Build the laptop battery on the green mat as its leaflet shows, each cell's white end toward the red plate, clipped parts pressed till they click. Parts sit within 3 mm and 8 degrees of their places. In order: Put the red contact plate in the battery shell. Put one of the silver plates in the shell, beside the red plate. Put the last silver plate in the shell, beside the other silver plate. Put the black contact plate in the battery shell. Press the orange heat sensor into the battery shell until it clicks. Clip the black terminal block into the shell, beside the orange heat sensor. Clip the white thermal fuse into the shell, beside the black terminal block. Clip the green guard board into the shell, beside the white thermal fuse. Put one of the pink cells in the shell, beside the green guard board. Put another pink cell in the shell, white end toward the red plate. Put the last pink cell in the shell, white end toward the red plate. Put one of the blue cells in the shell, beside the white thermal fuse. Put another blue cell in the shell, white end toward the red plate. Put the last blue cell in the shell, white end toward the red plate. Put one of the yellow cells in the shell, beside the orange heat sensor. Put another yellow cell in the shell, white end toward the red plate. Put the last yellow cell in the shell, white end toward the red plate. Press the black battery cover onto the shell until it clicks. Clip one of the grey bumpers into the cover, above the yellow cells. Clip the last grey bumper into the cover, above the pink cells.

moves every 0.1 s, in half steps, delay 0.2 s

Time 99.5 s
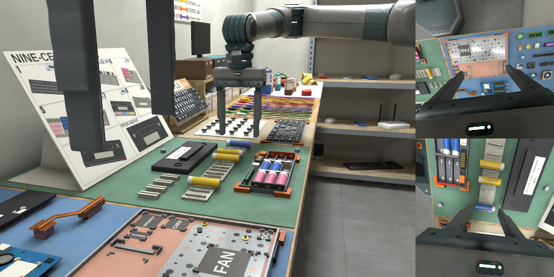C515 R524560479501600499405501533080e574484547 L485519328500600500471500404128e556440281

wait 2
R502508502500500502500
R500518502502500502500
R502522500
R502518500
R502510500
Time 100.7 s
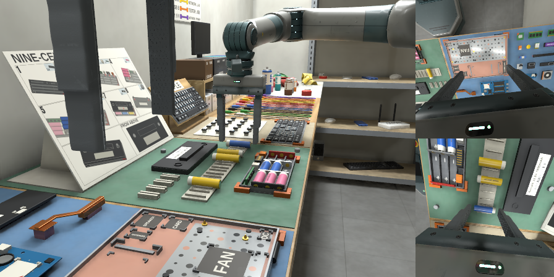C515 R524565479500600500406500533079e573486547 L485519328500600500471500404128e556440281

hold
R502496502
R502486502
R504472500500502500490
R507458489500518500500e495470491
R515448471500540500500
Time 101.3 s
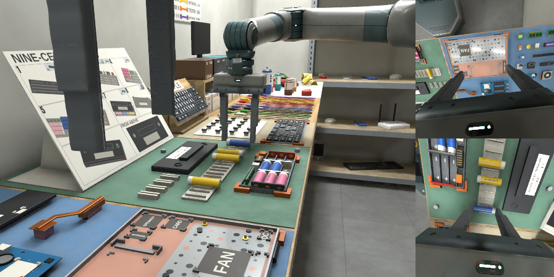C515 R524563479499600500406499533065e574485547 L485519328500600500471500404128e556440281

R526456440500564500500
R538472411500578500500
R548490390500586498500
R553496380498590500500
R553498378498592500500
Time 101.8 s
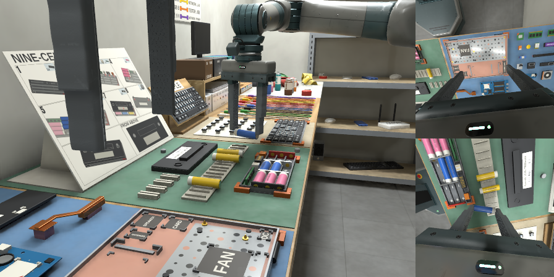C515 R530555464500600501432499573065e567479539 L485519328500600500471500404128e556440281

R553498378498592500500e440484408
R551498384498592500500
R546502396500592500500
R538510419500584500500
R527518442498572500500
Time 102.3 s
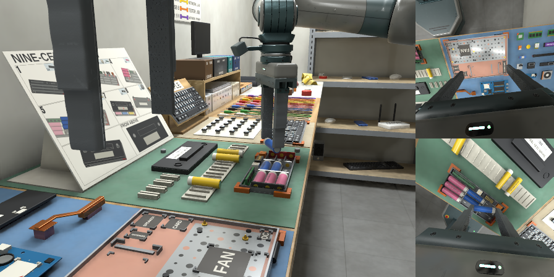C515 R541555437500600501498499600065e554475519 L485519328500600500471500404128e555439281

R517522465498548500500
R509520485498524500500
R504514496
hold
R502502502
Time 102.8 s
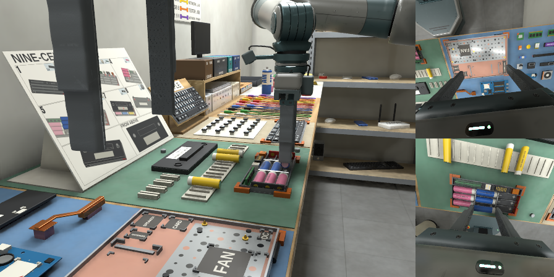C515 R545560428501600500532499595065e550478512 L485519328500600500471500404128e555439282

hold
hold
R502504502500502502500
R502510502
R502514502
R502514500
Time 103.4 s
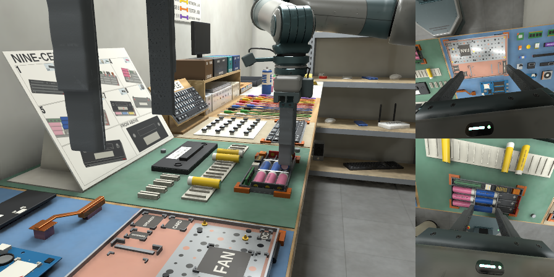C515 R544561429500600500533500594065e550479512 L485519328500600500471500404128e556439281

R502512500
R502510500
hold
hold
hold
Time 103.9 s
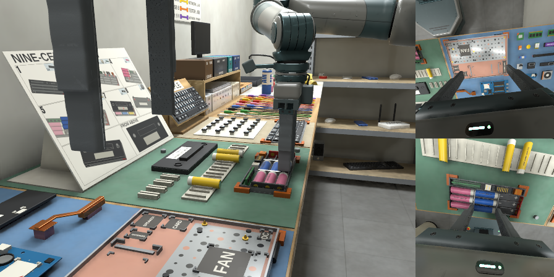C515 R544564428500600500533500594065e550481512 L485519328500600500471500404128e556439281

R502500502500500502514
R502500502500500502507
hold
hold
R504496500
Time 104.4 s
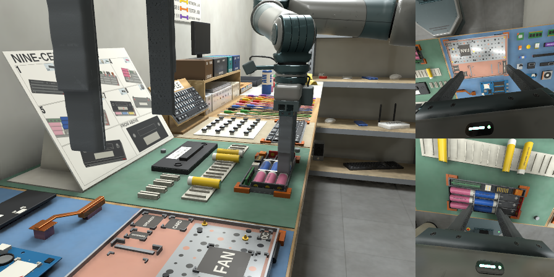C515 R544564429499600500533500594072e550481512 L485519328500600500471500404128e556439281

R504486500
R502474502500496500500
R493458511500476500500
R480452524500450500508
R462460547500426500500
R444476565500412500500
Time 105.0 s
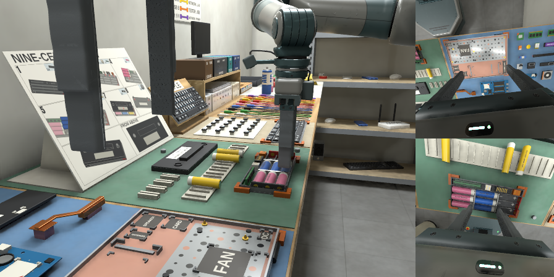C515 R544560429499600500528500596072e550478512 L485519328500600500471500404128e556439281

R434488578500406500500e529508557
R430496582500404500500e529510555
R430498582500404500500e528510549
R435500576500402500500
R439502569500400502500
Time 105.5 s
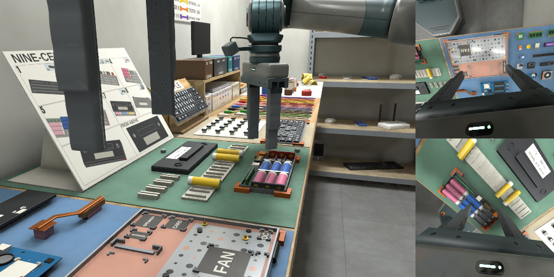C515 R531555443500600500463500593080e556477524 L485519328500600500471500404128e555439281

R451510556500406502500
R464518545500420502500
R479522526502446502500
R493520513
R500514504
